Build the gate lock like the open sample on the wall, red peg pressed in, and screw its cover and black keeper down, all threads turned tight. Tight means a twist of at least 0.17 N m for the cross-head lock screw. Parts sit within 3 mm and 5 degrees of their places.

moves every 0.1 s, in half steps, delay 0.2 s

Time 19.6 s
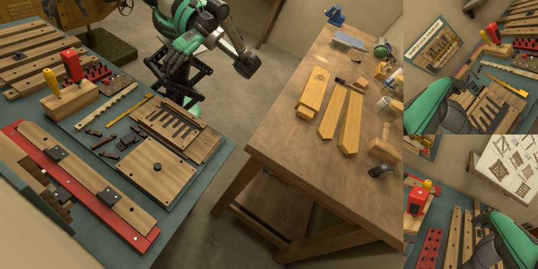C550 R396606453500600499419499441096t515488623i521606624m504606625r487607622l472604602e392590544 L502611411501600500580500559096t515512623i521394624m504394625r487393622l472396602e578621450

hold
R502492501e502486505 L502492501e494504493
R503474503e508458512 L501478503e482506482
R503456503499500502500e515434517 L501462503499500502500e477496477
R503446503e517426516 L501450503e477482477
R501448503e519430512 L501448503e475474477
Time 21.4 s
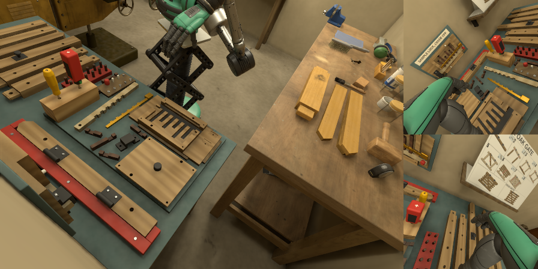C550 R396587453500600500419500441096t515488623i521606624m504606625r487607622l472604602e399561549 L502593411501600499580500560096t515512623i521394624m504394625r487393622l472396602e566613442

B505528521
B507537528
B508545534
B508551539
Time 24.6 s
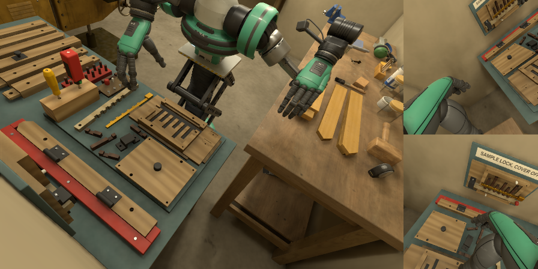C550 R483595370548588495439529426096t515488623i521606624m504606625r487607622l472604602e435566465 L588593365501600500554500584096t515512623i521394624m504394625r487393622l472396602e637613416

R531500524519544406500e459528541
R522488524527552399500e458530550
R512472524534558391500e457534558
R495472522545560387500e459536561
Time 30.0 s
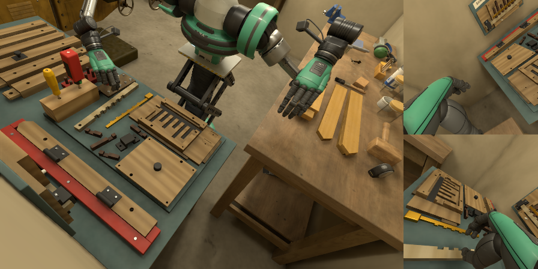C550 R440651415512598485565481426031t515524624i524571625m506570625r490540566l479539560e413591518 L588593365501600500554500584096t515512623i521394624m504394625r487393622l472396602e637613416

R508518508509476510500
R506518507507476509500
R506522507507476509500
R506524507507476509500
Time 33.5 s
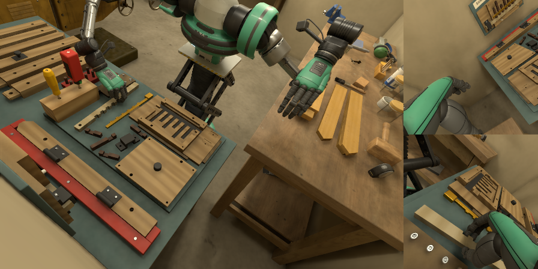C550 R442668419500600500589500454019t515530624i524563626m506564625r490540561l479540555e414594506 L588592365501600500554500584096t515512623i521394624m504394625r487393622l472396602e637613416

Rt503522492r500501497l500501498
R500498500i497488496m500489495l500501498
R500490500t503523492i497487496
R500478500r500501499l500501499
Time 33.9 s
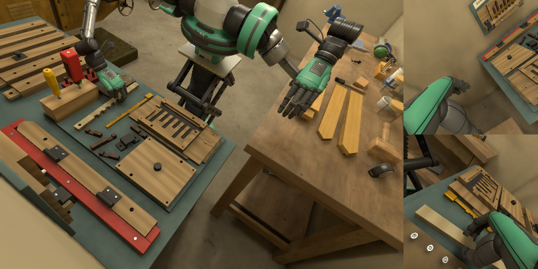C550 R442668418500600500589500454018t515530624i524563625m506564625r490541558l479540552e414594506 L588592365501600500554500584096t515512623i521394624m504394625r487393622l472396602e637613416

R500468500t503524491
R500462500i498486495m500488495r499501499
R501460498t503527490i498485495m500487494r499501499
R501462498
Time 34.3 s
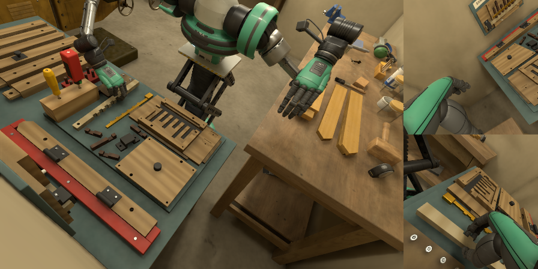C550 R442663419500600500589500454018t516530624i524563626m506564625r490542556l478542551e414593507 L588592365501600500554500584096t515512623i521394624m504394625r487393622l472396602e637613416

R500476500m499487494r500501500
hold
hold
hold
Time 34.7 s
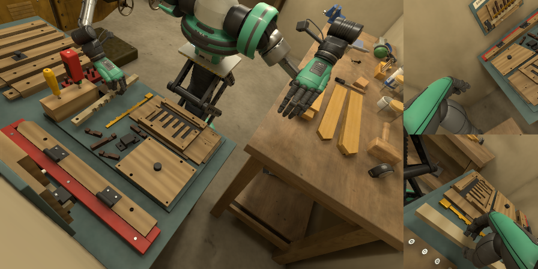C550 R442657418500600500589500454018t516530624i525563626m506564625r490543556l478542551e413591508 L588592365501600500554500584096t515512623i521394624m504394625r487393622l472396602e637613416

R518494494500508500500
R538490486500518500500
R557484478498528499500e500486496
R569482475498534499500e500480489
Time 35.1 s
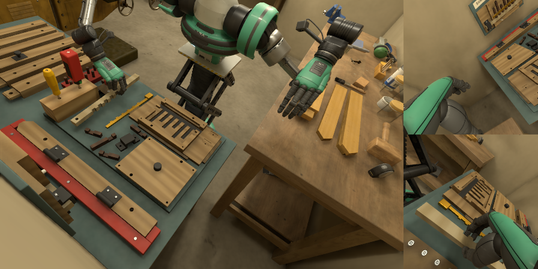C550 R446656417500600500585500448018t516530624i525563626m506564625r490543556l478542551e413591507 L587592365501600500554500584096t515512623i521394624m504394625r487393622l472396602e637613416

R574484472499538502500e501478477
R577490471499538502500e503478467
R576494473500538500500
R574494472500538500500
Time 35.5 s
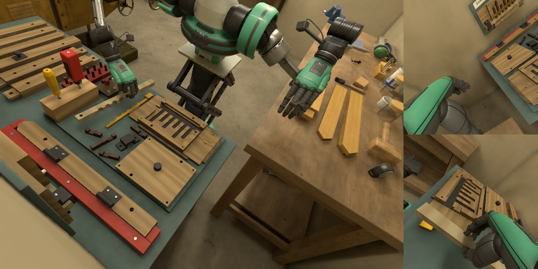C550 R460653412499600499571500429018t516530624i525563626m506564625r490543556l478542551e414586503 L588593365501600500554500584096t515512623i521394624m504394625r487393622l472396602e637614416

R576496473500538500500
R576496473498538499500
R574498472498538499500
R575498470500540500500
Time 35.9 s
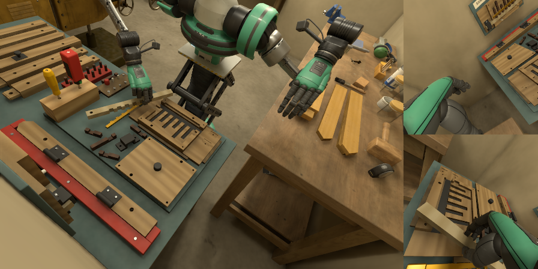C550 R476653405499600500549500413018t516530624i525563626m506564625r490543556l478542551e416583490 L588592365501600500554500584096t515512623i521394624m504394625r487393622l472396602e637613416

R575498470500540500500e537510420
R577498471498538499500e544512421
R577498471498538499500e550514421
R577498471498538499500e565516417
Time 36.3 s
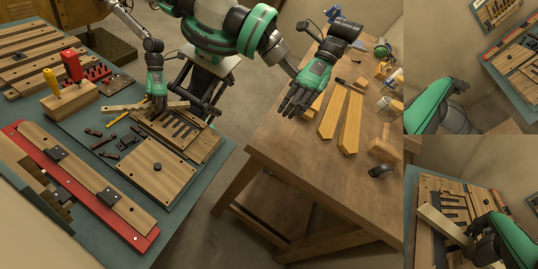C550 R493652399500600500522500402018t516530624i525563626m506564625r490543556l478542551e424585473 L587592365501600500554500584096t515512623i521394624m504394625r487393622l472396602e637613416

R577498471500538500500e572514420
R574500472499538502500e579514424
R574500472499538502500e585514431
R577500471497538501500
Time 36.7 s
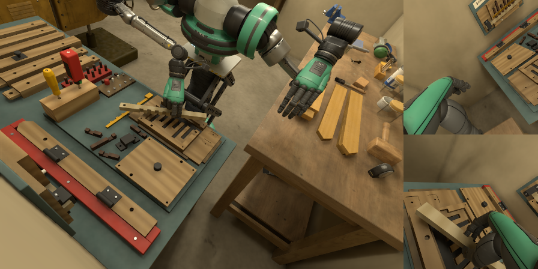C550 R510653393500600500493500400018t516530624i525563626m506564625r490543556l478542551e439589456 L587592365501600500554500584096t515512623i521394624m504394625r487393622l472396602e637613416

R576502473496536505500e600536446
R575502475494534510500e608552458
R572502478490530513500e613556469
R566504482489526517500e610550481
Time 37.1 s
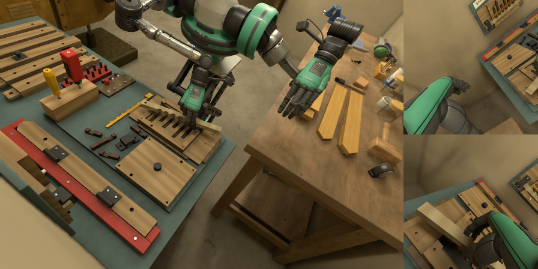C550 R526653386497600498466497406018t516530624i525563626m506564625r490543556l478542551e461596444 L588593365501600500554500584096t515512623i521394624m504394625r487393622l472396602e637613416

R551512487489522515500e592544493
R537514489492514510500e569536501
R518516494496506505500e537528505
R504516500499502502500e513522505
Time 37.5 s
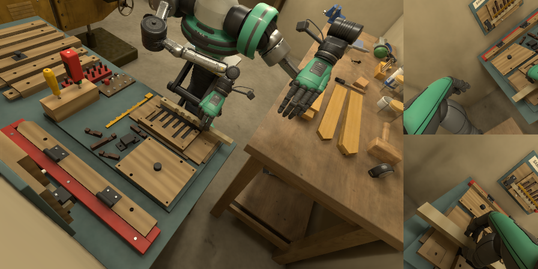C550 R539655382486599493449487415018t516530624i525563626m506564625r490543556l478542551e481606442 L588592365501600500554500584096t515512623i521394624m504394625r487393622l472396602e637613416

R497510501
Rt503526490i496485494
hold
hold
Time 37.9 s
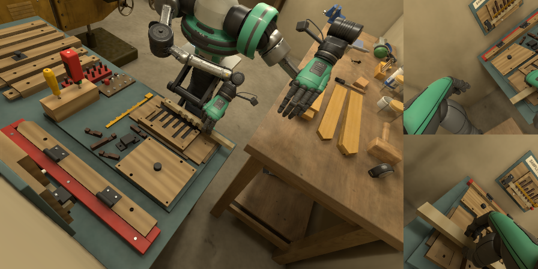C550 R540658382485599492448485416018t516530624i525563626m506564625r490543556l478542551e483609443 L587593365501600500554500584096t515512623i521394624m504394625r487393622l472396602e637613416

R500500500499498502500
Re500512504
R500500500497496501500t501526490i499488496
R497502501e496516505
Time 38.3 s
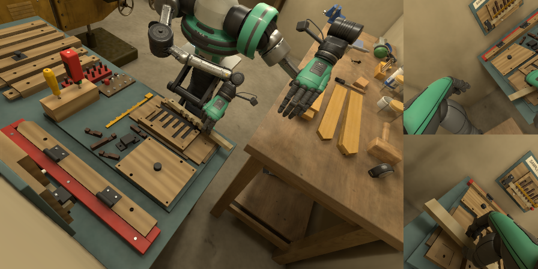C550 R540658382484598492449484416017t517531624i522561625m506563625r490543556l478542551e483610443 L588592365501600500554500584096t515512623i521394624m504394625r487393622l472396602e637613416

hold
hold
hold
hold
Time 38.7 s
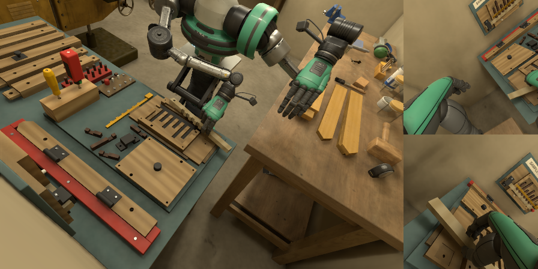C550 R540658382484598491450484415017t517531624i523561625m506563625r490543556l478542551e482612444 L588592365501600500554500584096t515512623i521394624m504394625r487393622l472396602e637613416

R502498501500498500500
R502498501502494501500t499526490e498510506
R500498500504492502500e497516507
R500500500504490502500
R500500500502488501500
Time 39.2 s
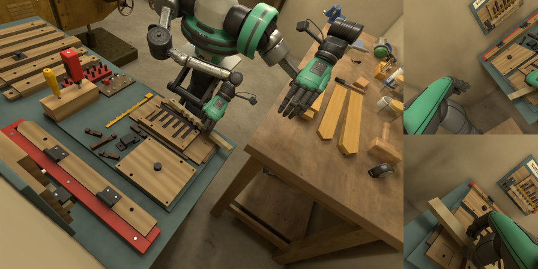C550 R540658382484598491453485413017t516531624i523561625m506563625r490543556l478542551e482614444 L588592365501600500554500584096t515512623i521394624m504394625r487393622l472396602e637613416

R500498500502488501500
R502498501504490502500
R502498501504490502500
R500498500504490502500
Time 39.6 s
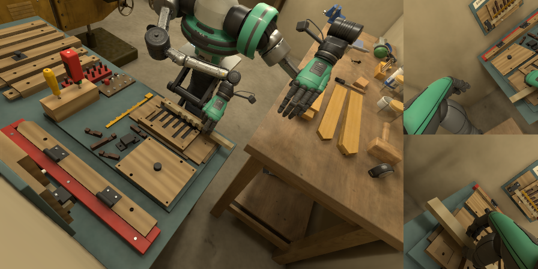C550 R540658382484598492461486409017t516531624i523561625m506563625r490543556l478542551e480614445 L588593365501600500554500584096t515512623i521394624m504394625r487393622l472396602e637613416

R500500500502492501500
R500500500502496501500
R500498500502496501500
R500498500
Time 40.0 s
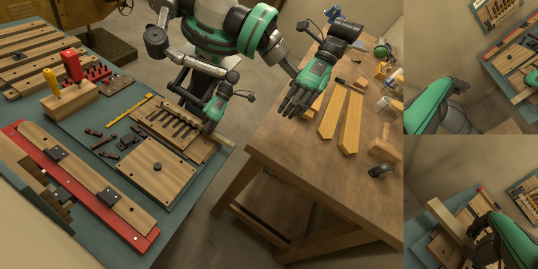C550 R540658381483598493466488407017t516531624i523561625m506564625r490543556l478542551e479613445 L588592365501600500554500584096t515512623i521394624m504394625r487393622l472396602e637613416

hold
hold
R500498500499502502500t499526490
R502498501500506504500
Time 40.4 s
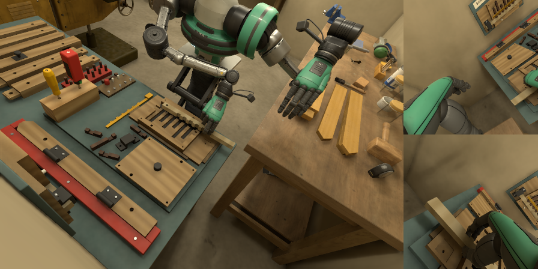C550 R540658381483598493467488406017t516531624i523561625m506564625r490543556l478542551e478613445 L588592365501600500554500584096t515512623i521394624m504394625r487393622l472396602e637613416

R502500501500506504500
R502500501500506504500
R500500500500504504500
R500498500501504503500
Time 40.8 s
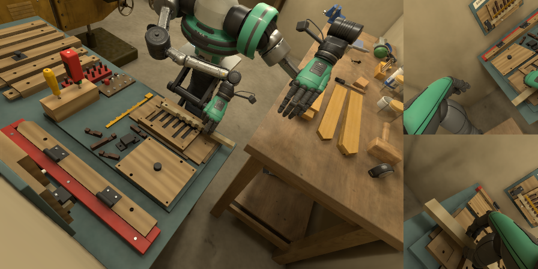C550 R540658381480598494464487408017t514531624i523561625m506564625r490543556l478542551e481613444 L588593365501600500554500584096t515512623i521394624m504394625r487393622l472396602e637613416

hold
hold
hold
R500500500499502502500
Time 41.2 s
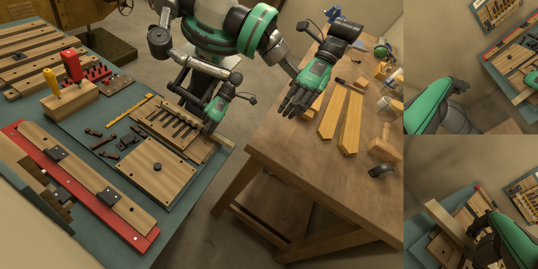C550 R540658381479598495462487408017t514531624i523560625m506564625r490543556l478542551e482613444 L588592365501600500554500584096t515512623i521394624m504394625r487393622l472396602e637613416

R500500500497504501500
R500500500497506501500
R500498500497506501500e511512505
R500498500500506500500e510518506
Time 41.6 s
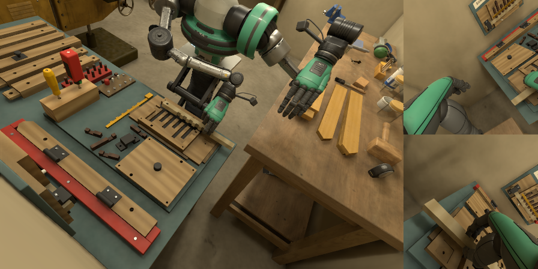C550 R540659381478597494460485410017t514531624i523560625m506564625r490543556l478542551e483613444 L588593365501600500554500584096t515512623i521394624m504394625r487393622l472396602e637613416

R501500503500504500500t502525490i499490496m500485493e508514506
Re505508504
R500498500
hold
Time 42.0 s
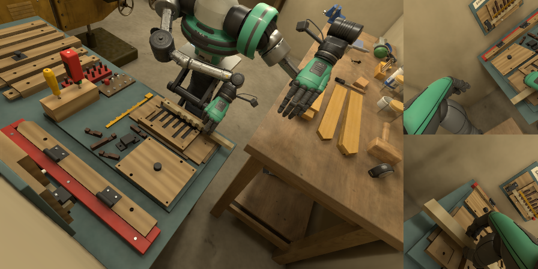C550 R540659381478597494457485411017t514531624i524560624m507564625r490543556l478542551e485616445 L588592365501600500554500584096t515512623i521394624m504394625r487393622l472396602e637613416

hold
R500500500
R500502500
R502504501
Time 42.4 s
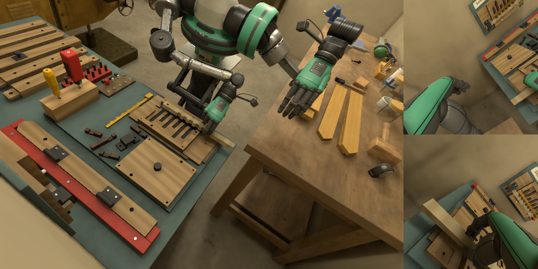C550 R540659381478597494457485411017t514531624i524560624m507564625r490543556l478542551e485616445 L588593365501600500554500584096t515512623i521394624m504394625r487393622l472396602e637613416

R501506503t503526490i498490497
R501506503
R500504504e500492496
R501504503505500498500e498492495
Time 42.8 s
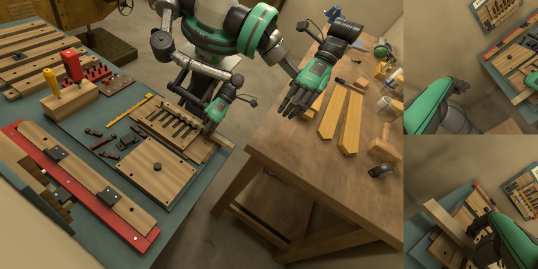C550 R540660382478597494457485411017t515531624i524560625m507564625r490543556l478542551e485617446 L588593365501600500554500584096t515512623i521394624m504394625r487393622l472396602e637613416

R499506497509500493500e498500499
R497510497512502492500
R497512497512502492500
R498512499509500493500
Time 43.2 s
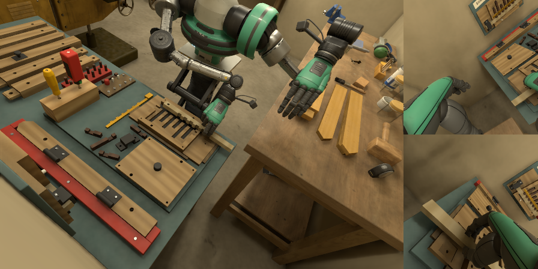C550 R540662381482598500456492410017t515531624i524560625m507564625r490543556l478542551e485616445 L588592365501600500554500584096t515512623i521394624m504394625r487393622l472396602e637613416

R498510499507500494500
R498508499502500494500
R497504501498500495500
R497502501
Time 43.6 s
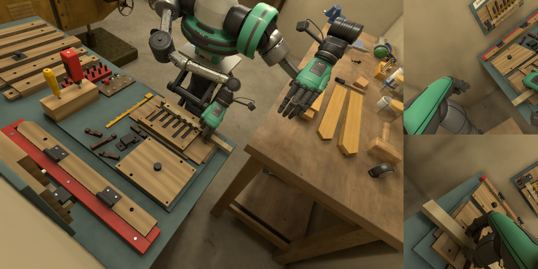C550 R540664381487599505456498410017t515531624i524560625m507564625r490543556l478542551e484617446 L588593365501600500554500584096t515512623i521394624m504394625r487393622l472396602e637613416

hold
hold
hold
Rt502514496i499495498m499492497
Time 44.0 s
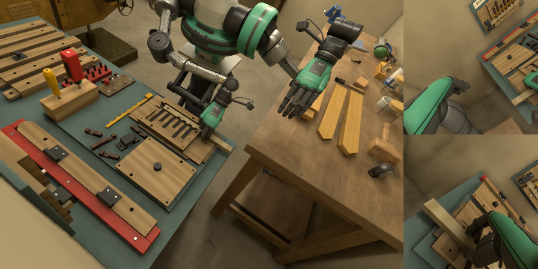C550 R540665381488599504456498410017t515531624i524560625m507564625r490543556l478542551e483618446 L588593365501600500554500584096t515512623i521394624m504394625r487393622l472396602e637613416

Rt501500500i500499500m500499500
Rt500499500i500501500m500501500
Rt500499500i500502500m500502500
Rt500499500i500502500m500502500
Rt500498500i500503500m500502500
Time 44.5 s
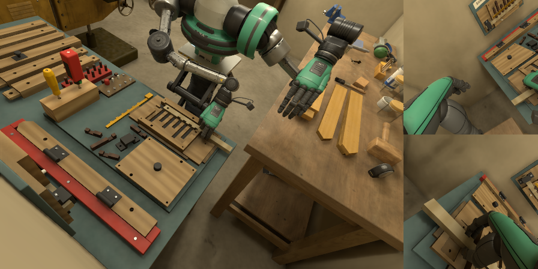C550 R540665381488599504456498410021t515528624i524562625m507566625r490543556l478542551e483618446 L588592365501600500554500584096t515512623i521394624m504394625r487393622l472396602e637613416

Rt500494500i500508500m500505500r500499502l501498502
Rt500495500m500503500r500498506l501497503
Rr500499505l500498505
Rm499500500
Ri499500500r500500502l501500503
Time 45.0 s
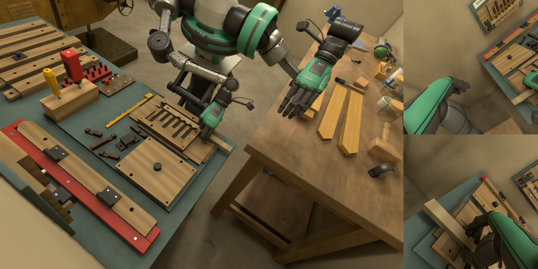C550 R540665381488599504456498410032t515523624i524570625m507570625r490541560l479539554e483618446 L588592365501600500554500584096t515512623i521394624m504394625r487393622l472396602e637613416

Rr500500502l501500502
R500492500r500500502
R500478500r500500502l500500502
R503468499500500496500
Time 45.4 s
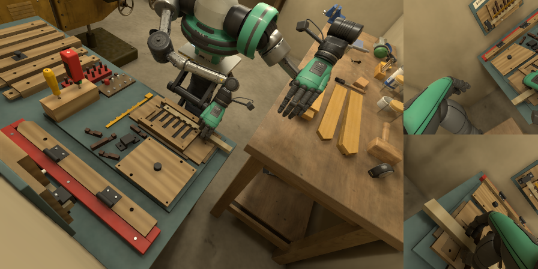C550 R540663381488599504456498410033t515523624i523570625m506570625r490541564l479539558e483618446 L588593365501600500554500584096t515512623i521394624m504394625r487393622l472396602e637613416

R509468493497502492500
R516476487493504486500r500499501
R525490482490506478500e498498499
R528502479487508475500r500499501e494494498
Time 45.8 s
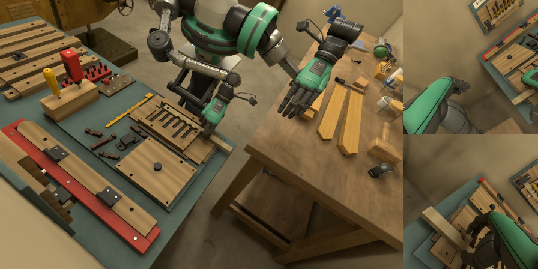C550 R542658380494600501455498411033t515523624i523570625m506570625r490541565l479539559e483617446 L588592365501600500554500584096t515512623i521394624m504394625r487393622l472396602e637613416

R531506478485508472500e496498498
R530506480485508472500e498508504
R527506483486508477500
R523504486489506480500
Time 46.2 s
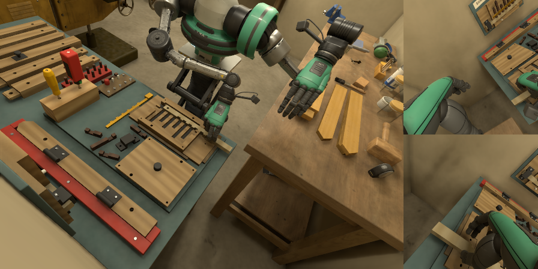C550 R549659375514599491449499414033t515523624i523570625m506570625r490540566l479539559e483617446 L588592365501600500554500584096t515512623i521394624m504394625r487393622l472396602e637613416

R521504487490504483500
R515502489491504485500
R512502492494504489500
R509502495496502494500
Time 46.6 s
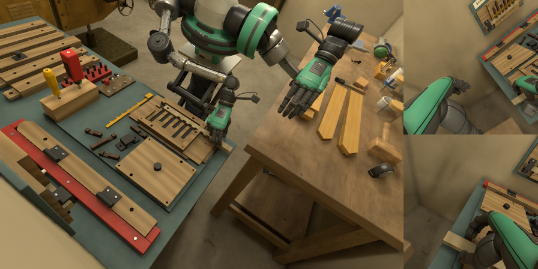C550 R554660371526595482446499416033t515523624i523570625m506570625r490540566l479539559e483620447 L588592365501600500554500584096t515512623i521394624m504394625r487393622l472396602e637613416

R505500498497500497500
hold
hold
hold
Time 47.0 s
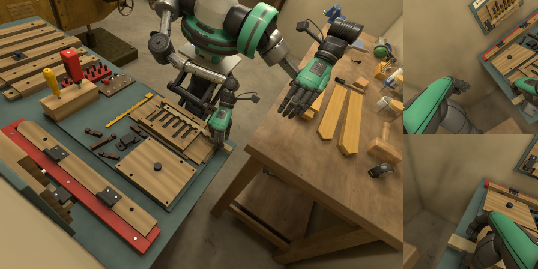C550 R556660370529594480445499417033t515523624i523570625m506570625r490540566l479539559e484620447 L588592365501600500554500584096t515512623i521394624m504394625r487393622l472396602e637613416

R497516501
R497530503
R497526503
R499512502
R500504500
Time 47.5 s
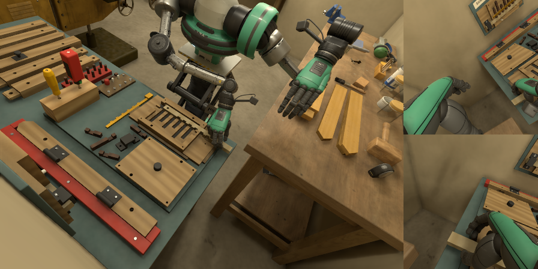C550 R555664371529594480445499417033t515523624i523570625m506570625r490540566l479539559e484622448 L588593365501600500554500584096t515512623i521394624m504394625r487393622l472396602e637613416

hold
hold
Rt500502500i500499500m500497500
Rt500505500i500497500m500495500
Ri500497500m500495500
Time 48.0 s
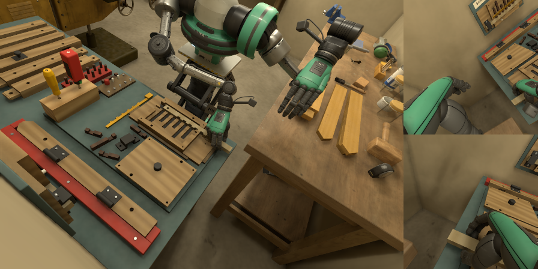C550 R555665371529594480445499417033t515523624i523570625m506570625r490540566l479539559e484622449 L588592365501600500554500584096t515512623i521394624m504394625r487393622l472396602e637613416

Rt500504500i500496500m500495500
Rt500504500i500497500m500495500
Rt500499500i500496500m500500499
Ri500497500m500500499
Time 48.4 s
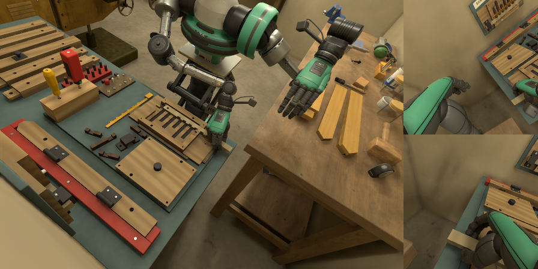C550 R555665371529594480445499417024t515527624i523566625m506565626r490540566l479539559e484622449 L588592365501600500554500584096t515512623i521394624m504394625r487393622l472396602e637613416

Ri500496501
Rt500506499i500499500m500496499
Rt501512497i499497498m500494498r500500497l500501498
Rt501516496i499495497m500492497l501500497
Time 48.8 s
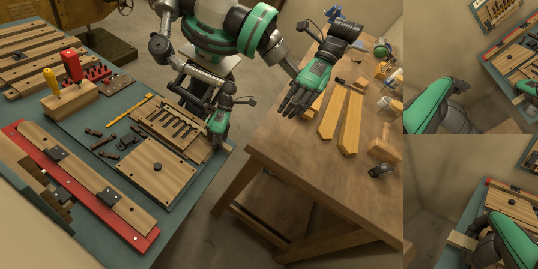C550 R555665371529594480445499417022t515527624i524564626m506564625r490540566l479539559e484622449 L588592365501600500554500584096t515512623i521394624m504394625r487393622l472396602e637613416

Rm500493498r500500497l501501497
Rr500500497l501501498
Rr500500497l501501498
R499500502r500500497l500500498
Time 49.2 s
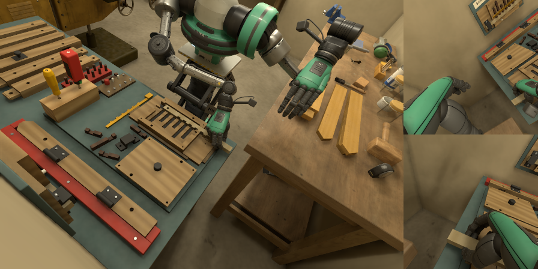C550 R555665371529594480445499417021t515528624i523564625m507564625r490540562l479540556e484622449 L588592365501600500554500584096t515512623i521394624m504394625r487393622l472396602e637613416

R491500507
R482500512m499492497r500501497l500500498
R473500517
R465500522e458504507
